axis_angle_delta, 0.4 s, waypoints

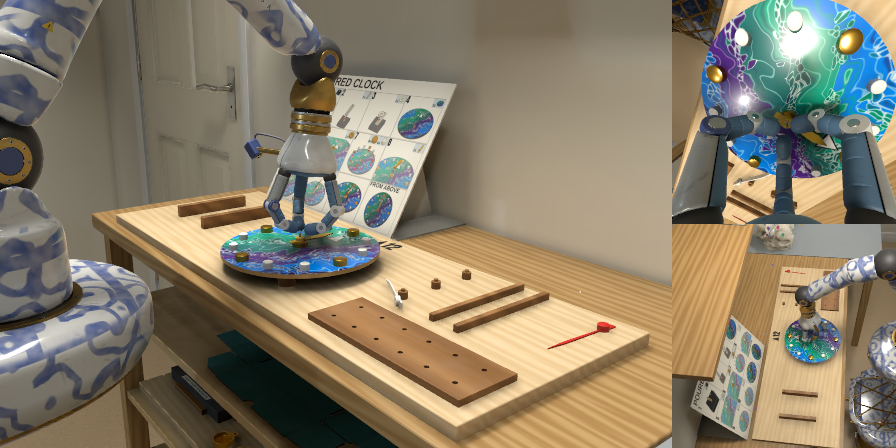R 467 21 66, -15 -2 -99, 99 5 -15, 14, tips 0 -14 131, 15 8 133, -13 7 132. Base. Camera -52 -783 355, 57 78 -28, 81 -59 -1

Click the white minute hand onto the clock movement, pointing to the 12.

position: 0.7 -6.2 2.5; rotation: -0.02 -0.23 0.97 18.2; gripper: 5.7; thumb: 0.0 -2.3 0.7; index: 1.9 1.1 0.8; middle: -2.0 1.2 0.7
base: 0.0 0.0 0.0
